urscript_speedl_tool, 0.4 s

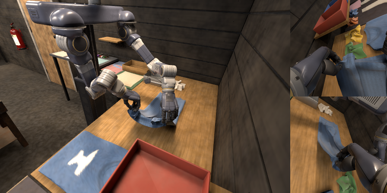R -51 453 562, 2 100 1, 84 -2 54, 0, tips 16 43 122, 21 58 126, 4 54 124, -12 50 122, -28 52 109. L 117 455 485, 0 100 -2, -4 2 100, 1, tips 16 -43 122, 20 -59 126, 4 -58 125, -13 -54 122, -28 -54 110. Base. Camera 1469, 3 55 83, 100 -5 0

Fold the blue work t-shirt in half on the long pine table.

speedl(in_tool([-0.001, 0.002, -0.059, -0.01, -0.01, 0.00]), a=5) # right
rq_move(255) # right
set_thumb([0.000, 0.000, 0.000]) # right
set_index([0.000, 0.000, 0.000]) # right
set_middle([0.000, 0.000, 0.000]) # right
set_ring([0.000, 0.000, 0.000]) # right
set_little([0.000, 0.000, 0.000]) # right
speedl(in_tool([-0.001, -0.001, -0.059, 0.00, 0.00, 0.00]), a=5) # left
rq_move(255) # left
set_thumb([0.000, 0.000, 0.000]) # left
set_index([0.000, 0.000, 0.000]) # left
set_middle([0.000, 0.000, 0.000]) # left
set_ring([0.000, 0.000, 0.000]) # left
set_little([0.000, 0.000, 0.000]) # left
set_base([0.000, 0.000, 0.000])
